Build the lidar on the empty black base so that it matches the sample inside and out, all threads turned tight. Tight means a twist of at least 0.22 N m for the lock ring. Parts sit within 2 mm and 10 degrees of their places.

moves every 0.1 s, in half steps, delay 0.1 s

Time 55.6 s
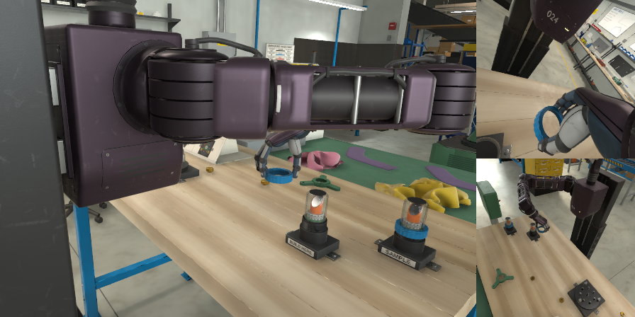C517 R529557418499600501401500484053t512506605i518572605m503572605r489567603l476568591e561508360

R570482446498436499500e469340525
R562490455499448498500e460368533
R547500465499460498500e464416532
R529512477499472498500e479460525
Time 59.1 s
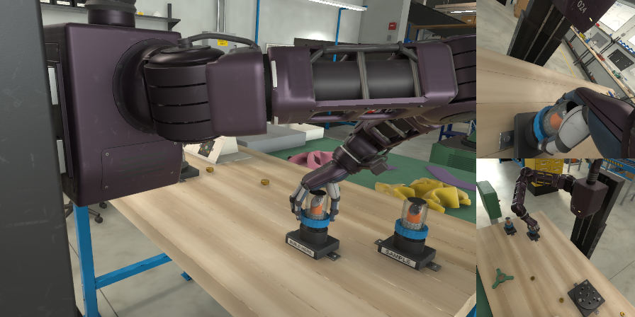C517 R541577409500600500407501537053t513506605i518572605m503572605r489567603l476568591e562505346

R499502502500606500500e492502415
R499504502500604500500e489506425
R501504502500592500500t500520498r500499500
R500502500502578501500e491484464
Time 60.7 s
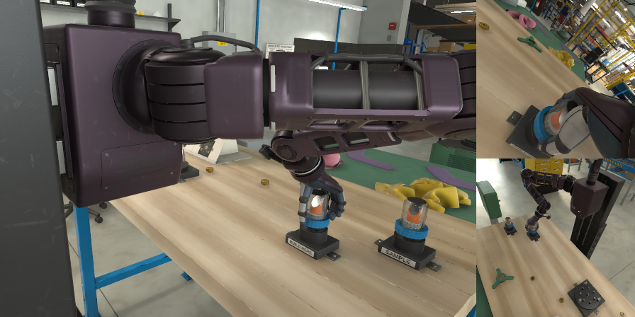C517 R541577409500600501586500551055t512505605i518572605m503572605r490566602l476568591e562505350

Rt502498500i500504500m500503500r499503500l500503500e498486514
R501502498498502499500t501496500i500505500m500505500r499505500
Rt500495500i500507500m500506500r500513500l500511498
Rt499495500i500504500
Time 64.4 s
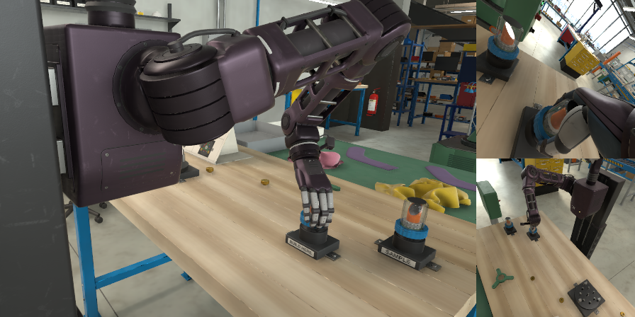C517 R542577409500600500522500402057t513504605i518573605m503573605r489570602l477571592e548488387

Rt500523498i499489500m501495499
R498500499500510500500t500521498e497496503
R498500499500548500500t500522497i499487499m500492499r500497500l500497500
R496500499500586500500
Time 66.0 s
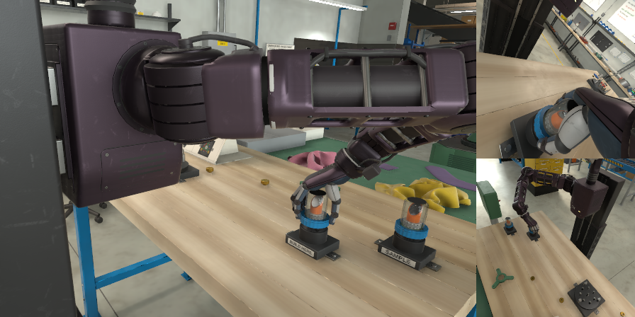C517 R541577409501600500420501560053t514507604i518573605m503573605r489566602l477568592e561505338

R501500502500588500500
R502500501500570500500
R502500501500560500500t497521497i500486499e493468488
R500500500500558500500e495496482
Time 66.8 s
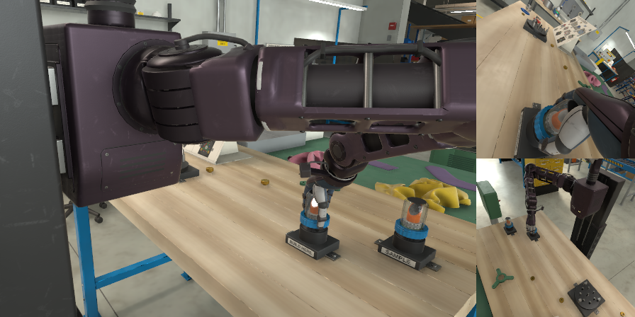C517 R541577409499600500507501600053t513507604i519572605m504573605r489567602l477568592e559510326

R502500501501602498500
R502500501501610498500
R499500502500604500500e520498594
R499500502500580500500
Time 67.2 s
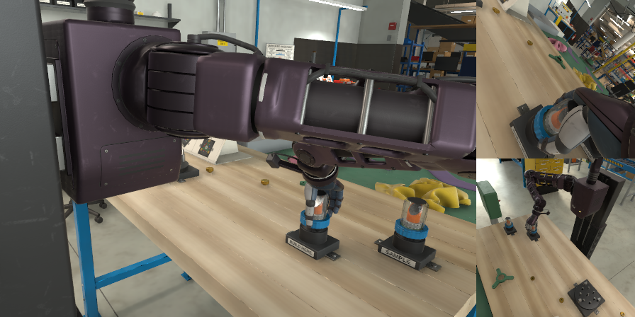C517 R541577409499600500572500570053t513507604i519572605m504573605r489566602l477568592e561516337

R502498501498550499500t500515499i499491500m500494500e505410599
R502498499498528499500t501505500i500498500m500499500r500499500e499424566
R503498497498514499500t501499500i500502500m500502500r500502500l500501500
Rt500498500i500504500m500504500r500504500l500504500
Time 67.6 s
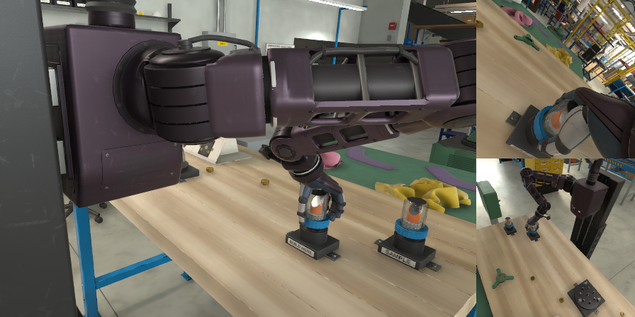C517 R541577409500600501587500550055t513505604i519572605m504572605r489566602l477568592e562504351

Rt500495500i500506500m500506500r500508500l500507500
Rt499494500i499507500m500505500r500512500l500510499
Ri499504500
Rt499499500l500504499
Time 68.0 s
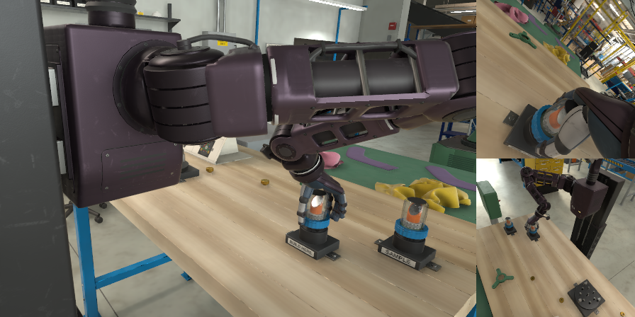C517 R542577409500600500587500549067t513499604i519579606m504578605r489576603l477577591e562504351

Rt500501500l500502499
R498500501500490500500e500492494
R498500501500452500500e497488456
R496500499500412500500e494502405
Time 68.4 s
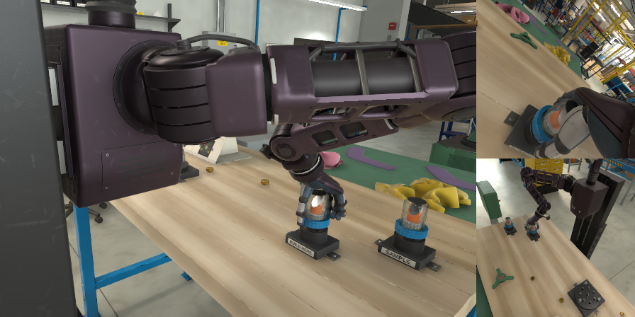C517 R542577409500600500580500560068t513499604i518580606m504579605r489579602l478577591e561502348

R497498497500394500500l499503499e489526379
R499498498500390500500e485526394
R498498499500396500500
R495498503502400501500
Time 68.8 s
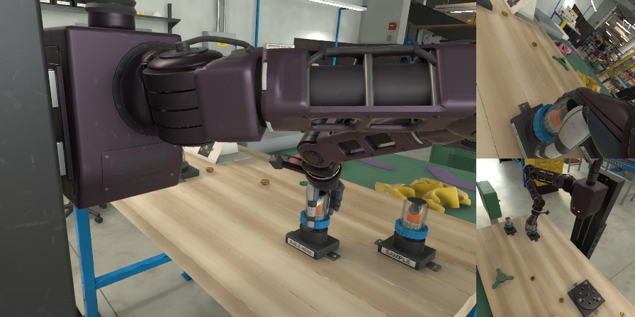C517 R541578408500600498526502596068t513499604i518580606m504579605r489579602l477579590e559505330

R497496503504416501500
R503496503504438501500e497438534
R505496503502452501500e501476521
R501500502500456500500
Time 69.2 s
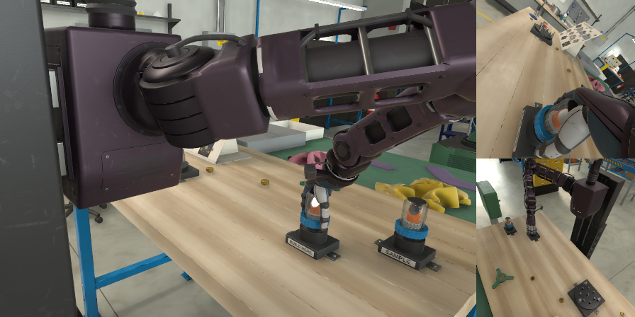C517 R542577409500600500469500595068t513499604i518580606m504579605r489579602l477580590e559494335

R498500501500456500500e507552483
R496500499500440500500e507572481
R498498499500414500500
R498498501500394500500
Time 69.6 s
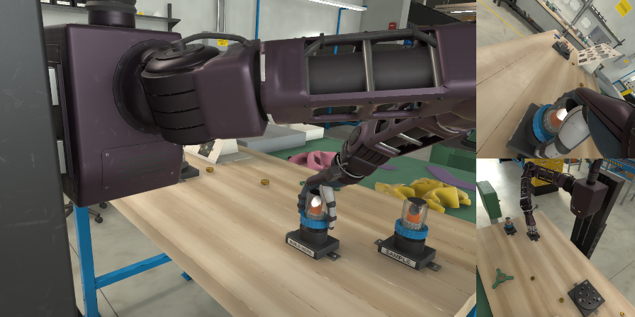C517 R542577408500600499432501574068t513499604i518580606m504579605r489579602l477580590e560506334

R497498503502386501500
R497500503500386500500e507514589
R498500501500386500500e501494596
R496500501500386500500e494474608
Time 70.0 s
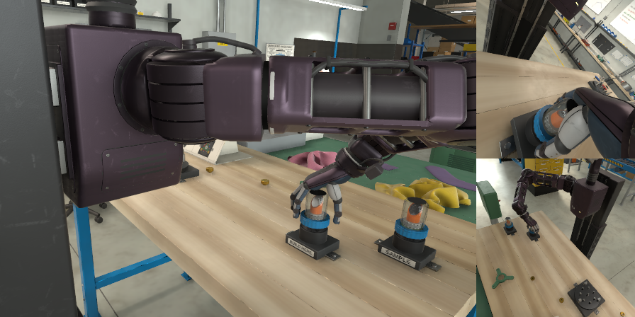C517 R542577409499600501400499502068t513499604i518580606m504579605r489579602l477580590e562509351

R498500501501386498500e483450609
R498498501499386496500e471434616
R500498500499386496500e457424613
R501498498499386498500e450430600
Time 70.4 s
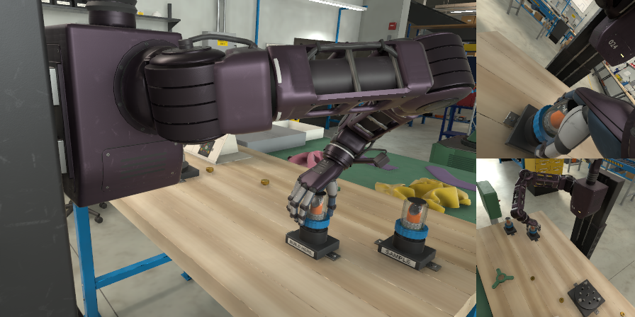C517 R541577409499600501429500430068t513499604i518580606m504579605r489579602l477580590e557498373

R501498498499386498500e451444580
R501500498501386498500t500506500i499490500m500495500r501496500l500496502e460458557
R501500498501386498500
R500498500501410498500t500506500i500496500m500495500r500496500l500496501
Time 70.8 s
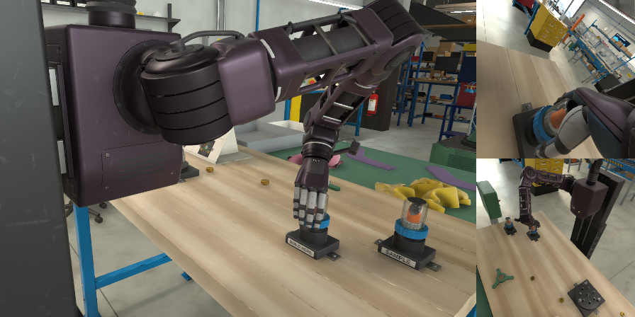C517 R542577409499600500502500400059t513503604i517573606m504575605r490576602l477577591e549489386

R498498501501454498500t500502500i500502500m500495500r500496500l500495501
Rt499504500i500498500m500499500r500493500l500494500
Rt499512500i500493500m500498500
Rt500520498i500489499m500496499
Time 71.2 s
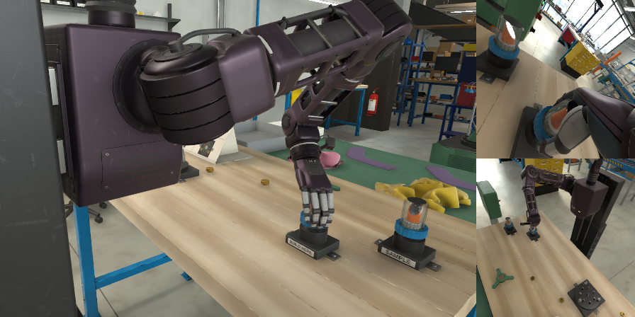C517 R542577409499600500522500403056t514504604i518573606m503573605r490571602l477571592e548488387

Rt500522498i500489499m500495499
R498498499500524500500t500523497i500488499m500493499r500498500l500499500e500500500
R498498499500564500500i499487499r500497500l500498500
R496498499499596498500r500498500e518518480
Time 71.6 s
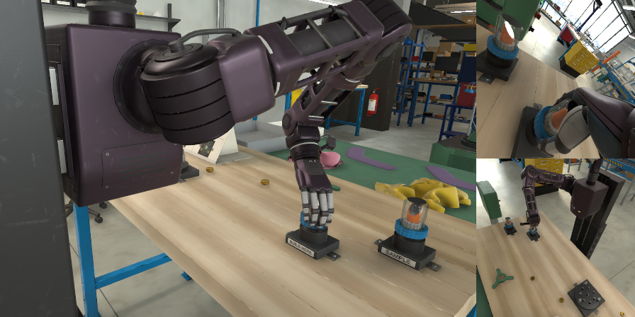C517 R542577409500600500502500400053t513507604i518572605m503573605r490568602l477569591e548489386

R496498499498608499500m500492499
R496500499500610500500r500497499e528520456
R496498499502608501500e536526437
R498498501500608500500e538532421
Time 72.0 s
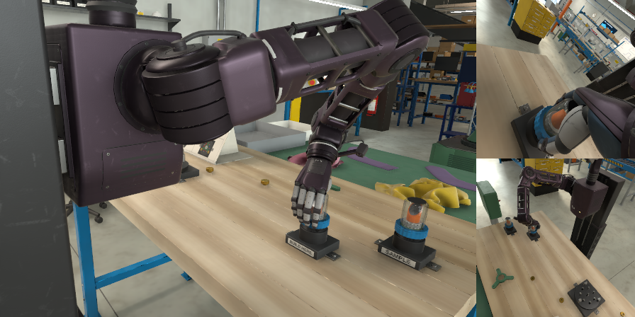C517 R542577409500600500432500426053t513507604i518572605m503573605r490567602l477568591e554493377

R498500501500610500500e538540405
R498500501500608500500e534550389
R498498501500608500500e526556379
R499498502500608500500e515552382
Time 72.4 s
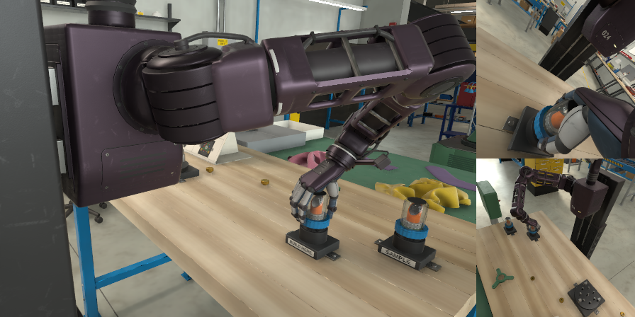C517 R541577409500600500400500495053t514507604i518572605m503573605r489567602l477568591e561503355

R499500502500610500500
R499500502500610500500
R499500502500610500500e490494414
R501500502501602498500e489494427
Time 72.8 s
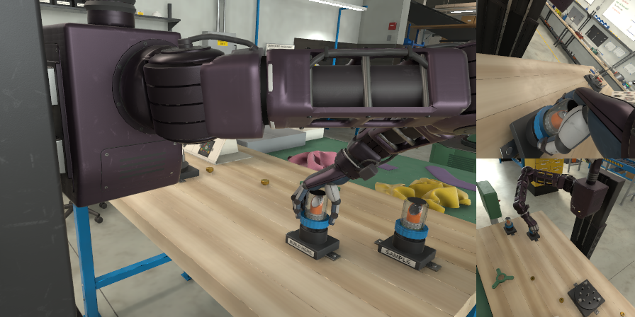C517 R541577409500600499425501566053t514507604i518573605m503573605r489567602l477568591e561505337

R501500502502586499500
R502500501501572498500e492486469
R500500500500568500500e493504473
R499500502500570500500t498521497i499485499e493538463
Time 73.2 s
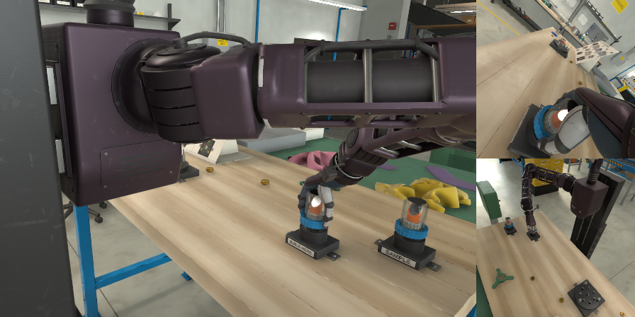C517 R541577409500600499466501594053t515507604i518573605m503573605r489566602l477568591e559504328

R500500500501570498500
R500500500499578498500
R501500502498592499500
R502500501501606498500
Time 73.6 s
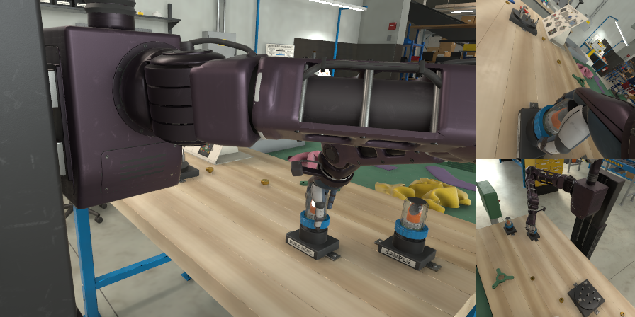C517 R541577409499600499527501596053t514507604i518573605m503573605r489566602l477568591e559513326

R502500501502610499500t497521497e515528568
R499500504502600501500e518482602
R499500502500572500500
R502498501499546498500t499513499i499492500m500495500r500499500e503414596
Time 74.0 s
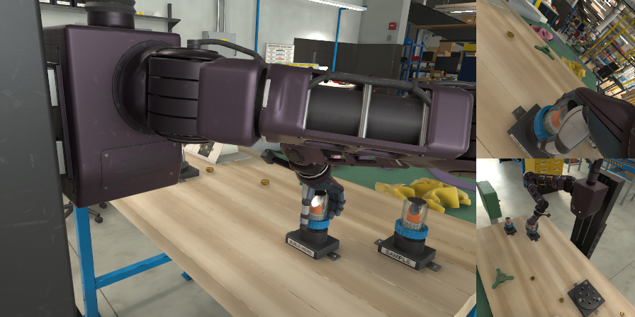C517 R541577409499600501578500563053t513507604i518572605m503572605r489566602l477568591e562512343

R503498497499524498500t501503500i500499500m500499500r500499500e498430562
R503498497498512499500t502499500i500503500m500502500r500502500l500502500
Rt501498500i500505500m500505500r500505500l500504500
Rt500494500i500508500m500508500r500512500l500507500
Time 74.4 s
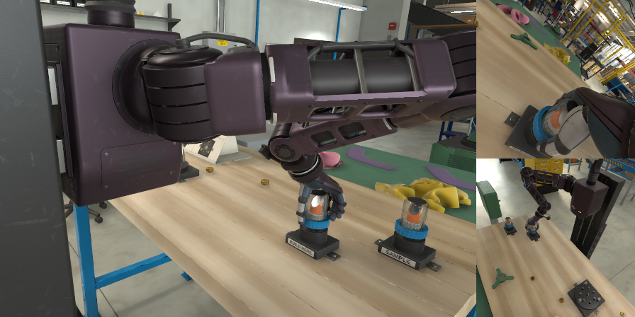C517 R542577409500600501587500549059t515503604i518574606m503574605r489568602l477570591e562504351

Rt498495500i500505500m500505500r500512500l500509499
Rl501506499
Rt498500500l501504499
Rt499501500l500502499
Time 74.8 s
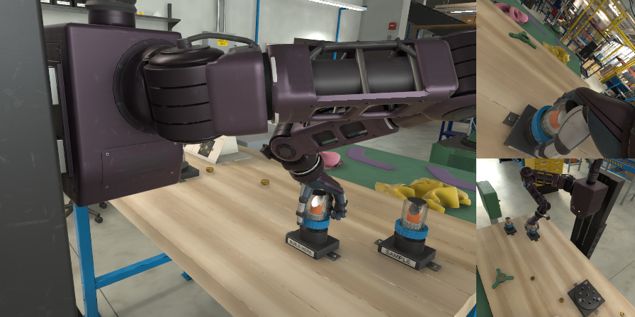C517 R542577409500600500587500549069t513498604i518579606m503579605r489579602l477579590e562503351

R496500501498484499500
R496500501498442499500i499500500
R498500499500406500500e496502393
R499498498502392501500e487524378
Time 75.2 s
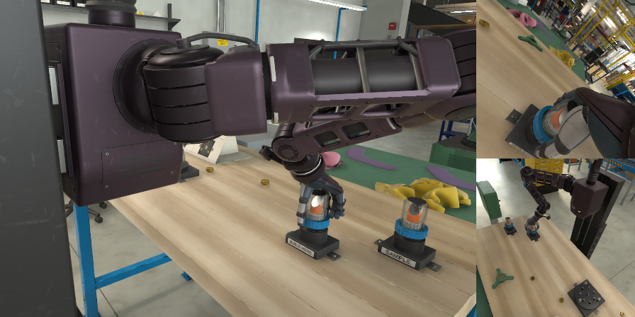C517 R541578409500600499565501576068t513499604i518579606m503579605r489580602l477578591e561503341

R499498498502390501500e483522400
R498498499500396500500
R495498503501402502500
R497496505501420502500e496422536
